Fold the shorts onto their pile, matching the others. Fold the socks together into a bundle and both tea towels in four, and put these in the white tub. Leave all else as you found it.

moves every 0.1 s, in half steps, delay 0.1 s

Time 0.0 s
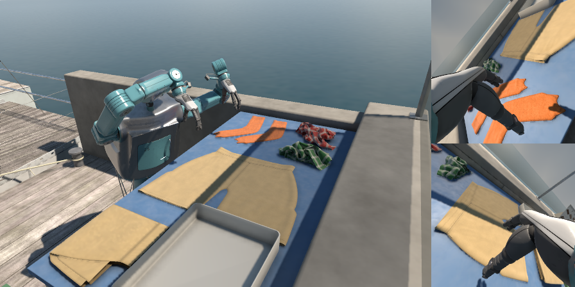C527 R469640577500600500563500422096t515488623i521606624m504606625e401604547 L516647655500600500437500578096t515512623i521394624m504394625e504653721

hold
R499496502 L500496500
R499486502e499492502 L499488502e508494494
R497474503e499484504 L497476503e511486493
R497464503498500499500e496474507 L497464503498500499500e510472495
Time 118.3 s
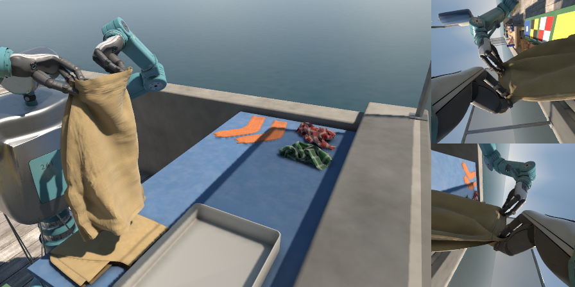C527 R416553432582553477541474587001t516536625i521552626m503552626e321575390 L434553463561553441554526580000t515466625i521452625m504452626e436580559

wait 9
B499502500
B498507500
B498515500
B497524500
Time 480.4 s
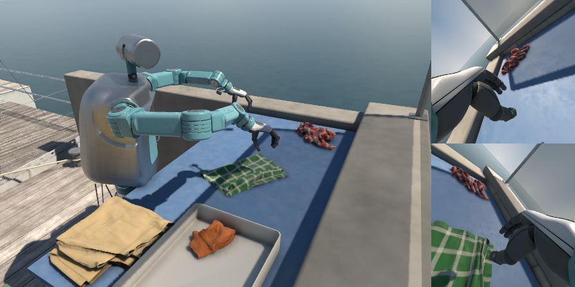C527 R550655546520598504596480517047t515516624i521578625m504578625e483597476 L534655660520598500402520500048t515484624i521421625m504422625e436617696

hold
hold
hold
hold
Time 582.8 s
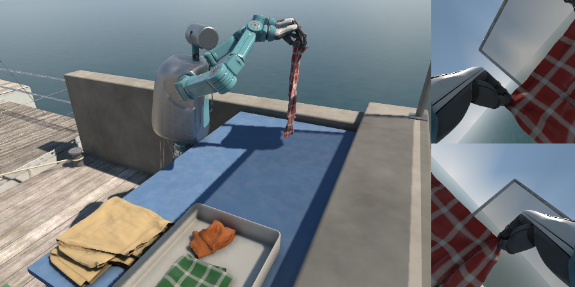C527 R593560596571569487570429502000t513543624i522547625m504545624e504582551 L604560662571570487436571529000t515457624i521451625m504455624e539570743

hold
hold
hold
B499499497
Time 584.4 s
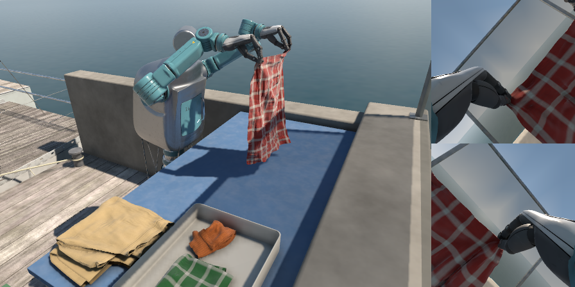C527 R527560523558569457564429471000t513543624i522548625m504545624e423582522 L567560578558570458455571555000t514456624i521451625m504455625e543570675

B487479432
B489481439
B490484447
B492487456
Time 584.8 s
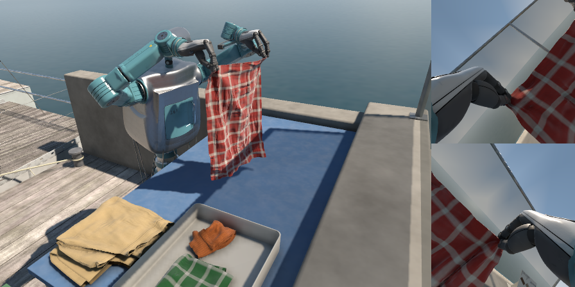C527 R493560504550569448557429460000t513543624i522548625m504545624e395582521 L542560550549570448466571562000t514456624i521451625m504455625e538570654

B494490466
B496493477
B498496489
hold
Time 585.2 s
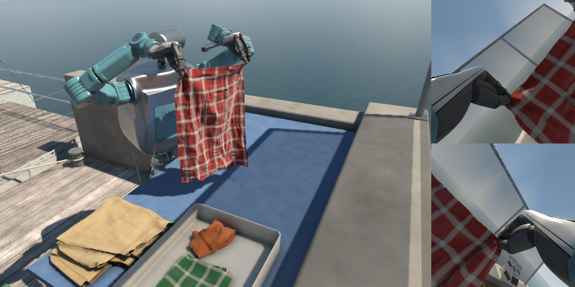C527 R471560495544569443553429454000t513543624i522548625m504545624e376582523 L525560536543570443473571565000t514456624i521451625m504454625e532570640

hold
hold
hold
hold
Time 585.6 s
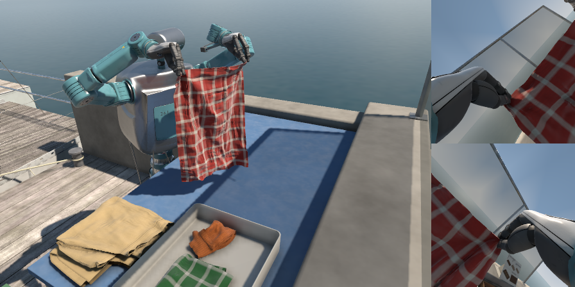C527 R471560495543569442553429454000t513543624i522548625m504545624e375582523 L525560536543570443473571565000t514456624i521451625m504454625e532570640

hold
hold
hold
hold
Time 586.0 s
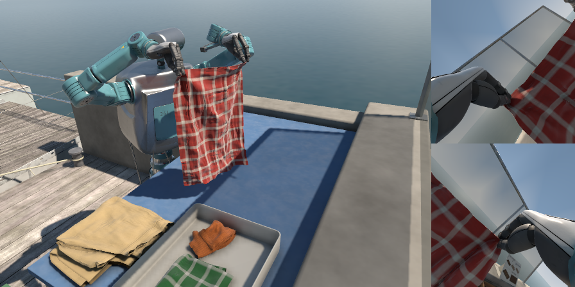C527 R471560495543569442552429454000t513543624i522548625m504545624e375582523 L524560536543570443473571565000t514456624i521451625m504454625e532570640

hold
hold
hold
hold
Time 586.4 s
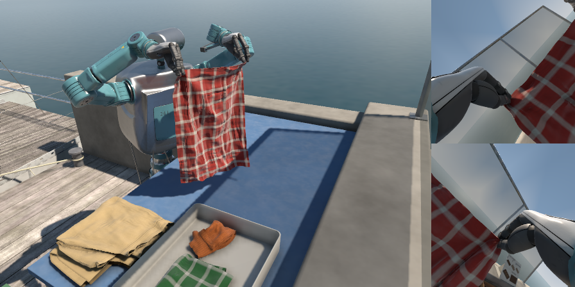C527 R471560495543569442552429454000t513543624i522548625m504545624e375582523 L524560536543570443473571565000t514456624i521451625m504454625e532570639

hold
hold
hold
hold
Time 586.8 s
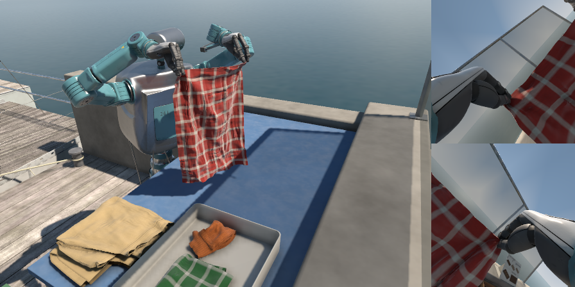C527 R471560495543569442552429453000t513543624i522548625m504545624e375582523 L524560536543570443473571565000t514456624i521451625m504454625e532570639

hold
hold
hold
hold
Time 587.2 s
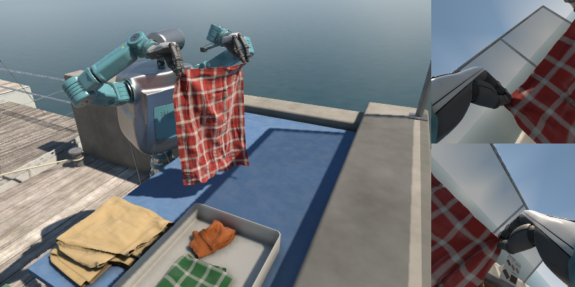C527 R471560495543569442552429453000t513543624i522548625m504545624e375582523 L524560536543570443473571565000t514456624i521451625m504454625e532570639

hold
hold
hold
hold
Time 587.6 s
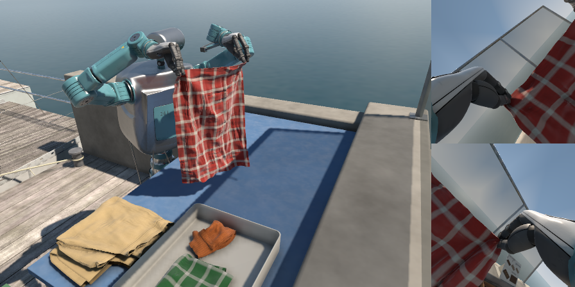C527 R471560495543569442552429453000t513543624i522548625m504545624e375582523 L524560536543570443473571565000t514456624i521451625m504454625e532570639

hold
hold
hold
R502500501 L502500501
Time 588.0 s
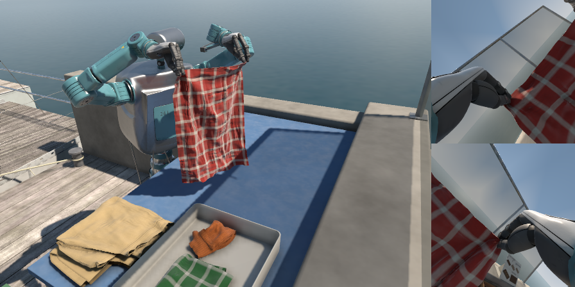C527 R471560495543569442552429453000t513543624i522548625m504545624e375582523 L524560536543570443473571565000t514456624i521451625m504454625e532570639

R506500502 L506500502
R514500502 L513500504
R522500502 L521500506500498500500
R530500503500498500500 L529500507
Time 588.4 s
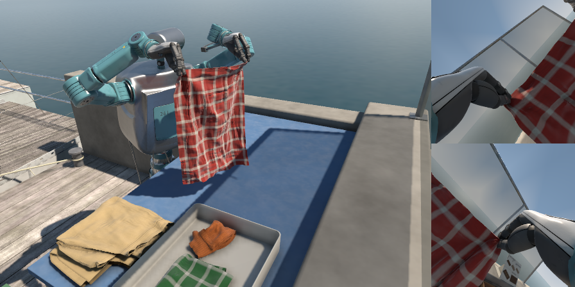C527 R473560495543569442552429453000t513543624i522548625m504545624e377582523 L526560537543570443473571565000t514456624i521451625m504454625e533570641

R536502505 L535500508499498502500
R543502504500498500500 L539502510499498502500
R549500504 L545502509
R553502503500498500500 L547502510500496500500
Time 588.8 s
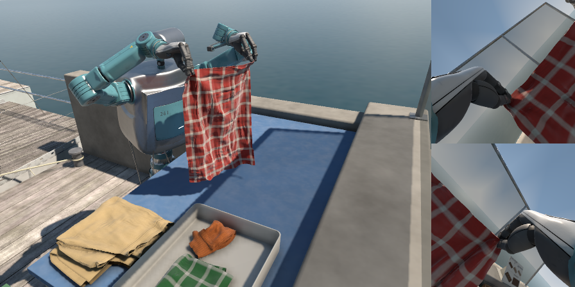C527 R479561496544569443553429454000t513543624i522548625m504545624e383581523 L533560538543570443471571565000t514456624i521451625m504454625e535572643

R551502503500498500500 L550502509
R549504502502498501500 L546502507499496502500
R546504499502498501500 L544504505e509506513
R544504499500496500500e531492507 L541504504500496500500e505500512
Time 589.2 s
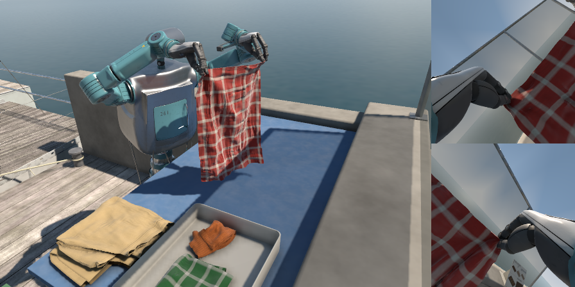C527 R492561497544570445554430454000t513543624i522548625m504545624e394580524 L544561540544570444469570564000t514456624i521451625m504455625e538575646

R540504497 L537504501500496500500
R537502496 L534504500
R535506494500498500500 L534508498499496502500
R533508493 L531508495
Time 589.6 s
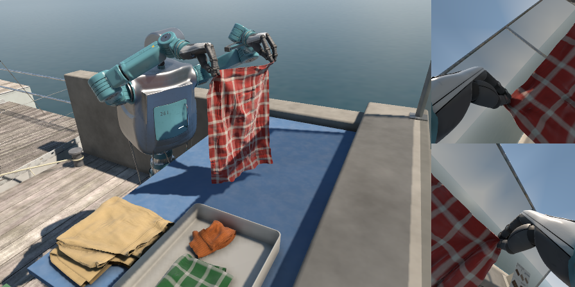C527 R499562496545570445555430455000t513543624i522548625m504545624e399579525 L551562541545570445467570563000t514456624i521451625m504455625e539575647

R528508492500496500500 L527506493500496500500
R524508490 L523508492
R522512488502498501500 L522512488501498502500
R524518484504500501500 L521520485
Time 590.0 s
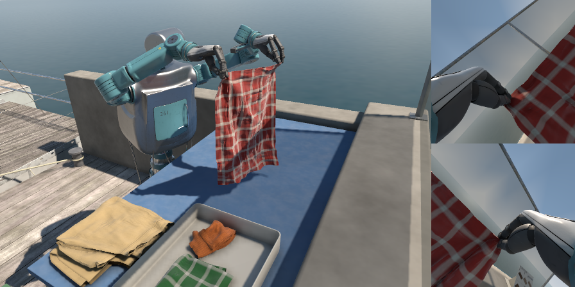C527 R506564495546571446556430456000t513543624i522548625m504545624e405580526 L558564539546571446465570562000t514456624i521451625m504455625e539577646

R520530481503500503500 L520530483503500503500
R516540480503500503500 L518540480503500503500
R514544481503500503500 L514544481503500503500
R510542486503500503500 L509542484503500503500
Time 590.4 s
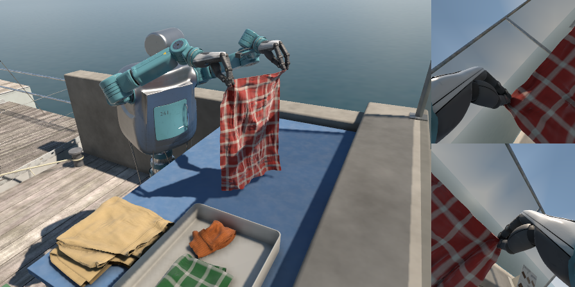C527 R510570491545573448558432455000t513543624i522548625m504545624e408582526 L561570536545573448463568563000t514456624i521451625m504455625e540580644

R504536495503500503500 L502536492503500503500
R495526503503500503500 L498528501503500503500
R488520511503500503500e485500495 L490520514503500503500e506500514
R481518521503500503500 L480516523503500503500
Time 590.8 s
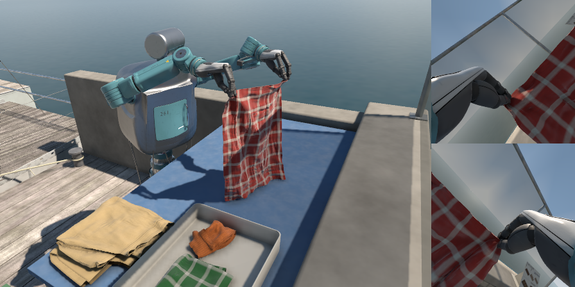C527 R511577490543575450559434453000t513543624i522548625m504545624e408586525 L562578534543575450462566565000t514456624i521451625m504455625e541583643

R474514530503500503500 L474512532503500503500
R471514535505500504500 L471514535505500504500
R468514538505500504500 L470514537505500504500
R465514540503500503500 L465514540505500504500
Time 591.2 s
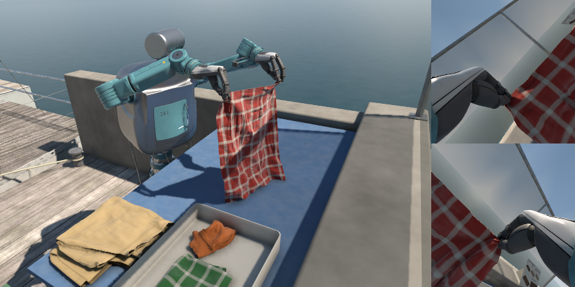C527 R506581496542577452561437452000t513543623i522548625m504545624e403586523 L557581540542577452461563567000t514456624i521451625m504454625e543583648

R468514538503500503500 L465514540
R468514536505500504500 L468514536503500503500e507496527
R471518533505500504500 L474518532505500504500e504494522
R474520530505500504500 L477520529507500504500
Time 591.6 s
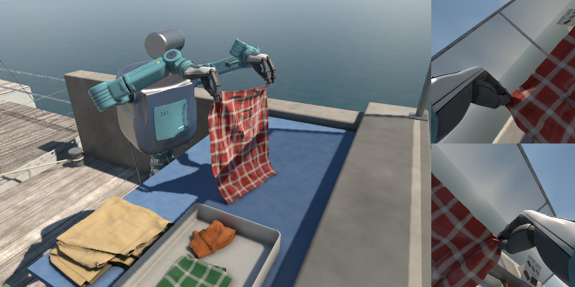C527 R498584505540579454562440450000t513543623i522548625m504545624e396587522 L549585549540579454459560568000t514456624i521451625m504454625e545583655

R477522527507500506500e486498498 L477522527507500506500
R480522525507500506500e485494500 L477524527505500506500
R480524525505500506500 L477524527505500504500
R478528525505502506500 L478526525507500504500
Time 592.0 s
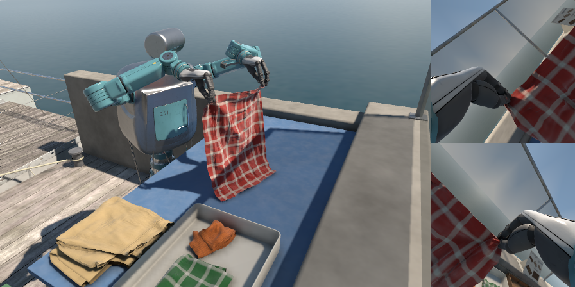C527 R494589510538582457564443448000t513543623i522548625m504545624e393587521 L545589554537582457457557570000t514456624i521451625m504454625e545583657

R478530525507500506500 L479528523507500506500
R480530525507500504500 L479530523505500506500
R480530525505500504500 L480530525505500504500
R480530523505500506500 L480530525505500504500
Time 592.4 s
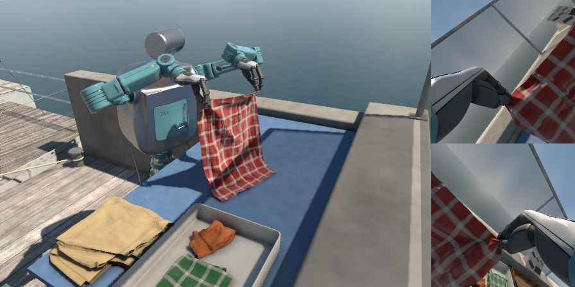C527 R489595515535585460565448446000t513543623i522548625m504545624e391588521 L540595560535585460455553572000t514456624i521451625m504454625e546585660

R480530523507500506500 L480532523507500506500
R480530523507500504500 L481532521507500506500
R480532523505500506500 L481532521507500504500e503502511
R481532521505500506500 L481532521505500504500e502502509
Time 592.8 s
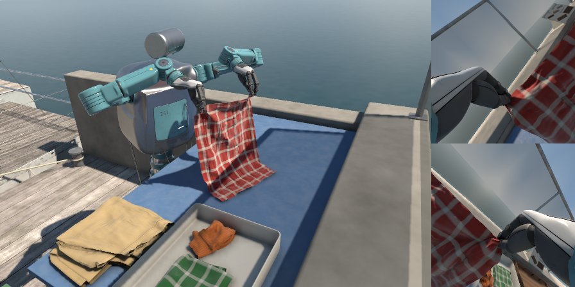C527 R484602521532588464567452444000t513543623i522548625m504545624e388591520 L535603566531588464454548575000t514456624i521451625m504454625e547587663

R481532521507500506500 L481530521505500506500e503504511
R481532521507500504500 L483532522507500506500
R484532520507500506500 L483532522508500507500
R484532520507500506500e494500500 L481532521508500507500
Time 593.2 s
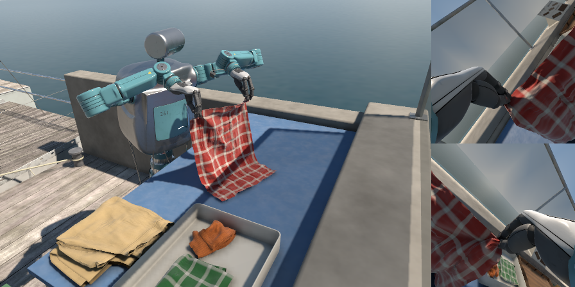C527 R480609526529590468569457442000t513543623i522548625m504545624e386593519 L531609570528590467452543576000t514456624i521451625m504454625e548588665

R483532522508500507500 L481532521508500507500
R484532520508500507500 L484532520508500507500
R484534518508502509500 L484534518508500507500
R482534518508502509500 L484536518508500507500
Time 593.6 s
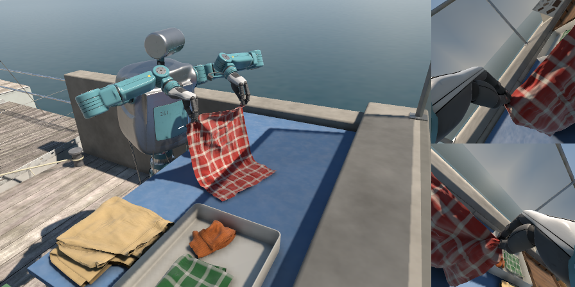C527 R476616530525593472571463440000t513543623i522548625m504545624e385593519 L527615574524593472450537578000t514455624i521451625m504454625e548589665

R484534520508500507500 L484534518507500506500
R484534520508500507500 L484534520507500506500
R484536518508500507500 L484536518508500507500
R485536516507500506500 L485534516508500507500
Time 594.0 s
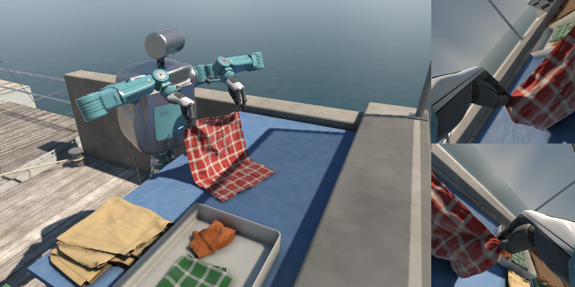C527 R472623534520595477572470438000t513543623i522548625m504545624e385596519 L524623579520595477449530580000t514455624i521451625m504454625e549592666

R487532517507500506500 L485532514507500506500
R489528516507500506500 L487530515507500506500
R492524512505500506500 L490524512505500504500t506467481e500502500
R493520508503500503500 L493520510505500504500e499498502
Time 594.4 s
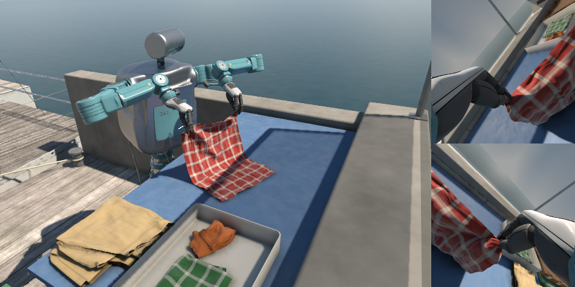C527 R469630538516597482573476436000t513543623i522548625m504545624e385599518 L521630582516597482447524582000t514454623i521450626m504454625e550594666

R494514507503500503500 L494514507
R494510505 L496510505501500502500
hold
R500502500 L500502500
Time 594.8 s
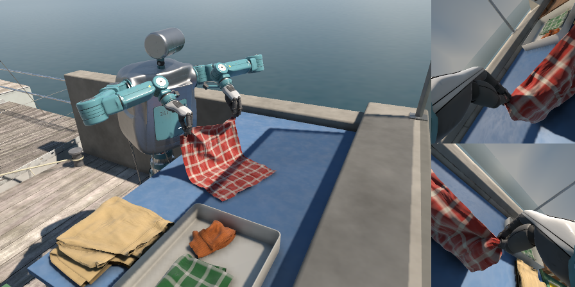C527 R468634539514598484574479436000t513544623i522548625m504545624e385600518 L519634584514598484447521582000t514453623i521450626m504454625e550595666

Lt506469482
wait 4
R502500499 L503500497
R506502495502500501500 L506502493
R509504490 L511504491502500501500
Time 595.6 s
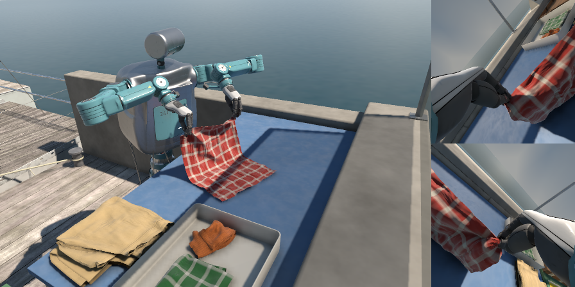C527 R468634539513598484574480436000t513544623i522548625m504545624e385600518 L520634583514598484447521582000t514453623i521450626m504454625e550595666

R512504487 L514504489
R515506484502502501500 L517506486501500502500
R518508482 L522506482501500502500
R523510480504500501500e506500500 L525508478501500502500
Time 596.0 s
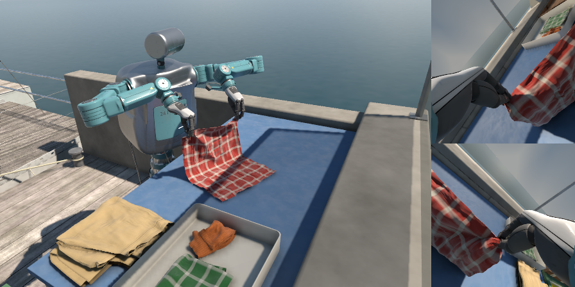C527 R472635536513598486574481435000t513544623i522548625m504545624e386601518 L524635580512598485446519582000t514453623i521450626m504454625e550596666

R523510478504500501500 L526512476501500502500
R524510476501502502500 L526514476501500502500
R524514476501502502500 L526512475501500502500
R524514476504502501500 L526512475503500503500
